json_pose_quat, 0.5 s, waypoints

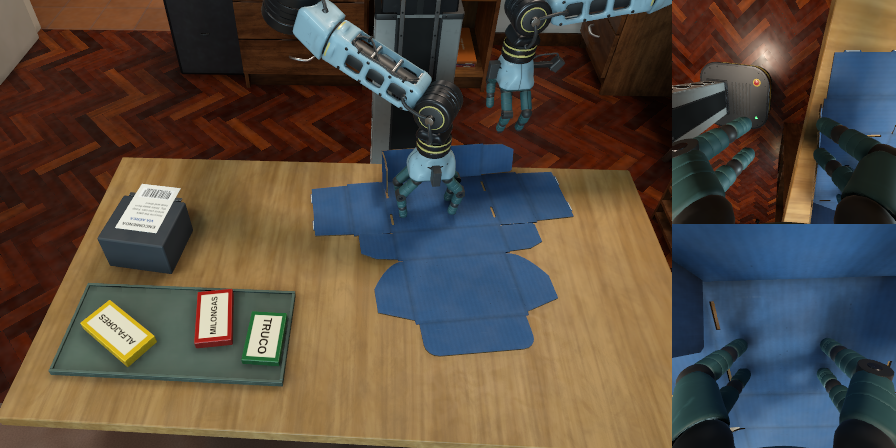R 478 -15 17, 0 0 -100, -9 100 0, 75, tips 19 -46 131, 19 46 131, -19 46 131, -19 -46 131. L 305 146 93, 0 0 -100, 100 9 0, 63, tips 19 40 124, 19 -40 124, -19 -40 124, -19 40 124. Base. Camera 1279 -147 802, -69 -4 -73, -3 100 -2
{"right": {"position": [0.478, -0.015, 0.017], "rotation": [0.001, 0.045, -0.999, 0.000], "gripper": 0.075, "thumb": [0.019, -0.046, 0.131], "index": [0.019, 0.046, 0.131], "middle": [-0.019, 0.046, 0.131], "ring": [-0.019, -0.046, 0.131]}, "left": {"position": [0.305, 0.146, 0.093], "rotation": [0.002, 0.673, 0.740, 0.000], "gripper": 0.063, "thumb": [0.019, 0.040, 0.124], "index": [0.019, -0.040, 0.124], "middle": [-0.019, -0.040, 0.124], "ring": [-0.019, 0.040, 0.124]}, "base": [0.000, 0.000, 0.000]}

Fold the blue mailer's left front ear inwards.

{"right": {"position": [0.478, -0.016, 0.009], "rotation": [0.002, 0.045, -0.999, -0.002], "gripper": 0.076, "index": [0.019, 0.047, 0.131], "middle": [-0.019, 0.045, 0.131], "ring": [-0.019, -0.043, 0.131]}, "left": {"position": [0.299, 0.152, 0.066], "rotation": [0.042, 0.668, 0.741, 0.052], "gripper": 0.073, "thumb": [0.019, 0.044, 0.131], "index": [0.019, -0.045, 0.131], "middle": [-0.019, -0.045, 0.131], "ring": [-0.019, 0.045, 0.131]}}
